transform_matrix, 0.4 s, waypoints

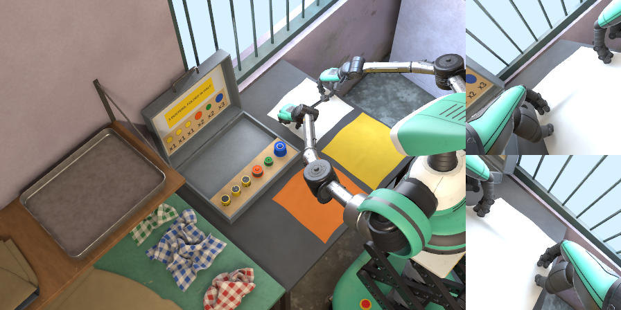R 660 -286 16, 0 5 -100, 99 12 1, 18, tips 15 32 125, 24 61 126, 6 67 126, -10 40 66, -22 39 60. L 664 -86 16, 2 -6 -100, -99 14 -2, 23, tips 15 -23 125, 24 -60 126, 7 -62 126, -10 -40 66, -22 -39 60. Base. Camera -193 870 1751, 45 -33 -83, -70 -70 -10
right matrix: -0.117 0.993 0.000 0.660 0.992 0.117 0.048 -0.286 0.047 0.006 -0.999 0.016; gripper: 0.018; thumb: 0.015 0.032 0.125; index: 0.024 0.061 0.126; middle: 0.006 0.067 0.126; ring: -0.010 0.040 0.066; little: -0.022 0.039 0.060
left matrix: -0.137 -0.990 0.017 0.664 -0.989 0.136 -0.061 -0.086 0.059 -0.025 -0.998 0.016; gripper: 0.023; thumb: 0.015 -0.023 0.125; index: 0.024 -0.060 0.126; middle: 0.007 -0.062 0.126; ring: -0.010 -0.040 0.066; little: -0.022 -0.039 0.060
base: 0.000 0.000 0.000

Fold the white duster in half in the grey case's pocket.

right matrix: -0.117 0.993 -0.008 0.659 0.992 0.117 0.048 -0.286 0.048 -0.002 -0.999 0.012; gripper: 0.000; thumb: 0.015 0.040 0.124; index: 0.024 0.052 0.125; little: -0.021 0.039 0.060
left matrix: -0.136 -0.990 0.018 0.665 -0.989 0.135 -0.060 -0.085 0.057 -0.026 -0.998 0.013; gripper: 0.015; thumb: 0.015 -0.024 0.125; index: 0.024 -0.053 0.126; middle: 0.007 -0.053 0.125; little: -0.021 -0.039 0.060
base: 0.000 0.000 -0.001
